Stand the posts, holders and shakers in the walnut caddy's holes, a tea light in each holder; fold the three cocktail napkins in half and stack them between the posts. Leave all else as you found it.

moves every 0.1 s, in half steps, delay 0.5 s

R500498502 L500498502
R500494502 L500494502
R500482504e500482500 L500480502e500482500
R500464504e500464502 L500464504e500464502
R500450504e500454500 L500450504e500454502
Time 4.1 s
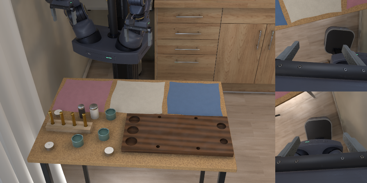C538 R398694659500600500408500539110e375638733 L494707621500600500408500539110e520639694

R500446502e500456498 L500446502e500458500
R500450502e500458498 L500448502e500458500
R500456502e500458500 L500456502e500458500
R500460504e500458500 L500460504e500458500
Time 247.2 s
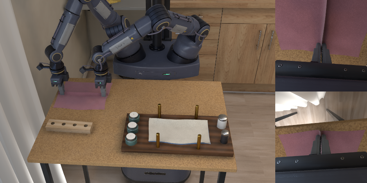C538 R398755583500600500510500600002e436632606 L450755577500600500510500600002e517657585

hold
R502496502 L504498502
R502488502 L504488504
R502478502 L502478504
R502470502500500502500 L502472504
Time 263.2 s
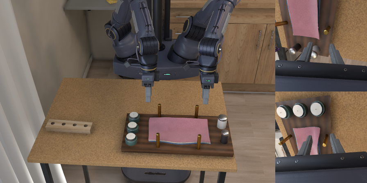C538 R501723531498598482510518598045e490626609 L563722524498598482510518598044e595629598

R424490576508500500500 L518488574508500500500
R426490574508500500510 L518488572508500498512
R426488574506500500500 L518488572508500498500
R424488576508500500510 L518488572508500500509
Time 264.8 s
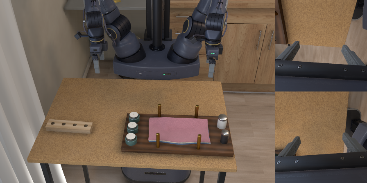C538 R447716586500600499510501600108e434621654 L575716571500600499510501599109e597619636

hold
hold
R502500500 L502500502
hold
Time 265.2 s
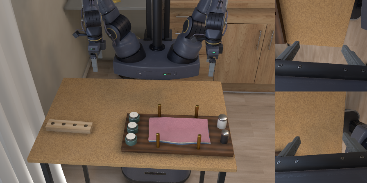C538 R446715587500600500510500600108e433622656 L576715571500600499510501599109e597619636

hold
hold
hold
hold
hold
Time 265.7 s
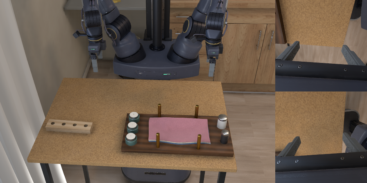C538 R446716586500600500510500600108e433622655 L576716571500600500510500599109e597619636

hold
hold
hold
hold
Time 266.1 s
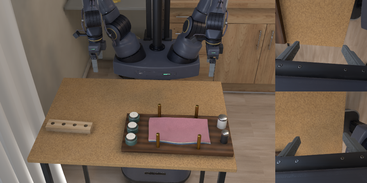C538 R446715586500600500510501600108e433622655 L576716571500600499510501599109e597619636

hold
hold
hold
hold
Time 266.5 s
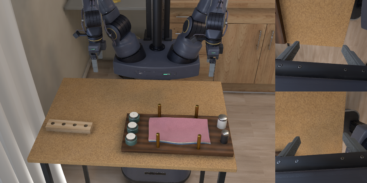C538 R446715586500600499510501600108e433622655 L576716571500600499510501599109e597619636

done
